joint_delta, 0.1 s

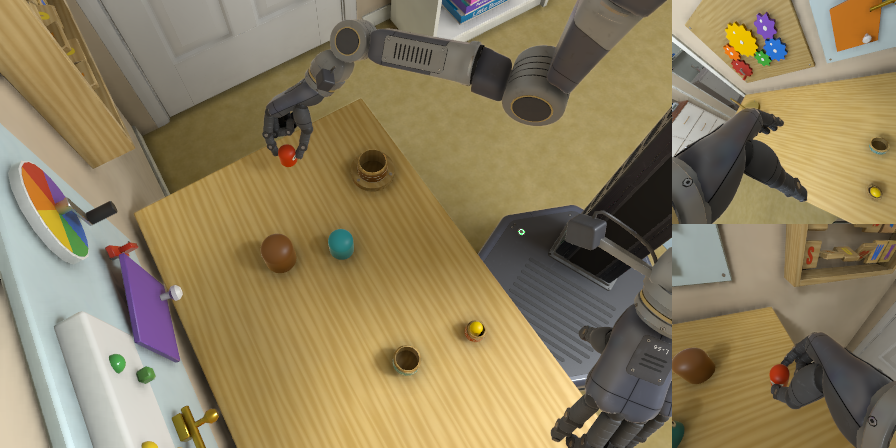R joints 82 16 -6 68 43 -57 -16, 323 -614 76, 49 24 -84, 45 -90 0, 16, tips 15 25 124, 15 69 125, 7 43 65, -9 41 58, -21 40 53. L joints -64 36 27 97 -42 -96 36, 463 -47 289, 3 -7 -100, -97 -25 -1, 96, tips 15 12 123, 21 -106 124, 4 -106 125, -13 -107 122, -28 -104 102. Torso joints 664. Camera 659 -184 898, -30 -29 -91, -60 80 -6

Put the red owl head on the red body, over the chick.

R493438496574497476491485t501506499i501493499m500501499r499501499l500501499 L500500500501500500500500
